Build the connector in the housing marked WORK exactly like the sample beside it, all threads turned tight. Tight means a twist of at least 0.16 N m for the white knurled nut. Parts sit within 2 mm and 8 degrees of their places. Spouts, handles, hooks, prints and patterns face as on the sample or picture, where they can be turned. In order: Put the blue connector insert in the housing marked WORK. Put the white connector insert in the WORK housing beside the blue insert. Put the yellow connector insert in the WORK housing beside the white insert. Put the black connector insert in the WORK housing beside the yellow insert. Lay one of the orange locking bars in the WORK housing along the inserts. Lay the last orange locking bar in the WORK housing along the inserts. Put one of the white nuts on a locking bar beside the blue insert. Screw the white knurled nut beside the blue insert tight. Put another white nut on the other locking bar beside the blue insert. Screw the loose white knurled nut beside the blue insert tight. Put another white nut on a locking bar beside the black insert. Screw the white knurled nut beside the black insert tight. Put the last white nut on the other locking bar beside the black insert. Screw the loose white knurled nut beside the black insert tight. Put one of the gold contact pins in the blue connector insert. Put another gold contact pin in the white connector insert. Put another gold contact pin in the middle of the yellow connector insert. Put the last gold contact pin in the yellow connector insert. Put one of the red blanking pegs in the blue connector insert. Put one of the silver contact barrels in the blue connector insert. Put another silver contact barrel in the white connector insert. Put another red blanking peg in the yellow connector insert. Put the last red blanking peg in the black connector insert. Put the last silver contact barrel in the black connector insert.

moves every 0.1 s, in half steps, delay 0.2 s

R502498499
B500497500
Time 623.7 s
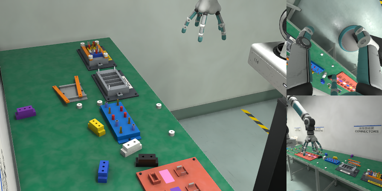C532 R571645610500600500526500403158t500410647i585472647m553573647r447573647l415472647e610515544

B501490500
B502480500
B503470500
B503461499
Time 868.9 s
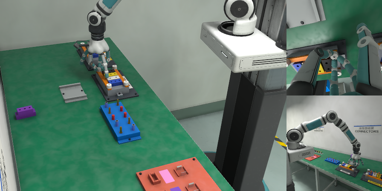C532 R453704634500600500575500566017t500484646i591470645m510513646r491514647l411471645e522569615

R503496498500576500500
R503496498500548500500
R502498499500520500500
hold
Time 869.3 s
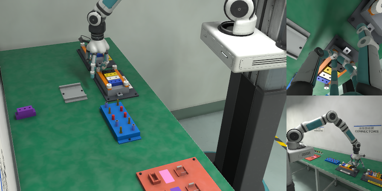C532 R453704634500600500600500503017t500483647i591470645m509513646r491513647l411471645e522569615

Rm494493495r505489493
Rt500510495m494494496r504489494
R503496500501498502500t500505498m497497498r502495498
R503494500501494502500t500500499m500499500r500500501
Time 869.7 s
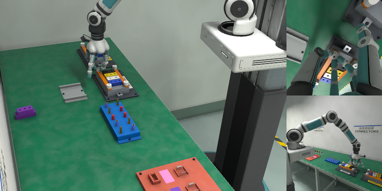C532 R453704634500600500600500495017t500483647i591470645m509513646r491513647l411471645e522569615

R502496499500492500500t500500499m501500500r500501500
R502496499500492500500t500500499m501501500
R502496499500490500500t500499500r500501499
R502498499500486500500m501501499r499502499
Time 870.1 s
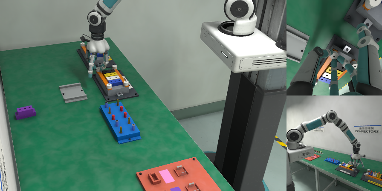C532 R453704634500600500600500499020t500481647i591470645m510514647r490514648l411471645e522569615

R503498500500470500500t500496500m502503500r498504500
R503498500500446500500m502503500r498503500
R503498500500424500500t500498500i506498496r498503500l493498497
R502498499500406500500i512496493l487496492
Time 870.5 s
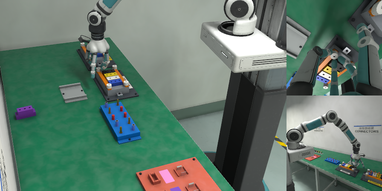C532 R453704634500600500598500518025t500479647i591470645m511516646r489517647l411471645e522569615

R502498499500398500500i516495490r499501500l486495491
R503498500500398500500i512496491l488496491
R503498500500398500500l489496492
R501498502500396500500i504499496l492497494
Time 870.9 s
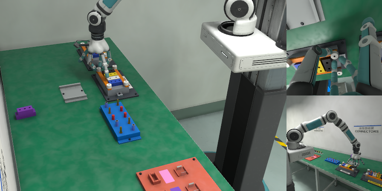C532 R453704634500600500563500578028t500478647i604466637m513518647r487518647l399467638e522569615

R502498499500396500500l494498495
R502498499500396500500
R502498499500396500500
R503498500500398500500l498499498
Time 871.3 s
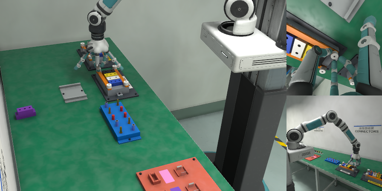C532 R453704634500600500489500599028t500478647i605466636m513518647r487518647l389464631e523569615

R503498500500398500500l497499497
R501498502500396500500
R503498500500396500500
R502498499500398500500
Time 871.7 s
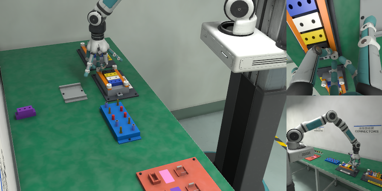C532 R453704634500600500422500562028t500478647i605466636m513518647r487518647l388463630e523568615

R502498499500398500500
R502498499500396500500
R502498499500396500500
R503498500500396500500
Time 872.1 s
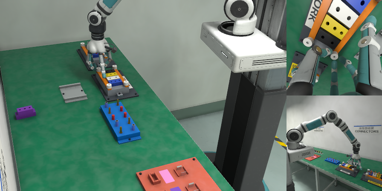C532 R453704634500600500401500489028t500478647i605466636m513518647r487518647l388463630e523569615

R503498500500398500500
R502498499500398500500
R502498499500396500500
R502498499501396502500
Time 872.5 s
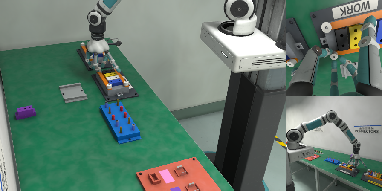C532 R453704634500600500438500422028t500478647i605466636m513518647r487518647l388463630e523569615

R503498500501398502500
R503498500500398500500
R501498502500396500500
R500498500500396500500m501500500
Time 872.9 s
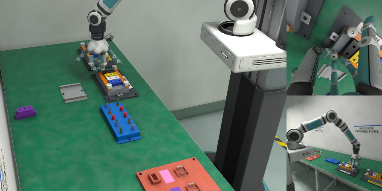C532 R453704634500600500512500401028t500478647i605466636m512518647r487518647l388463630e523569615

R502498499500402500500
R503500498500418500500
R503500500500440500500
R503498500500470500500
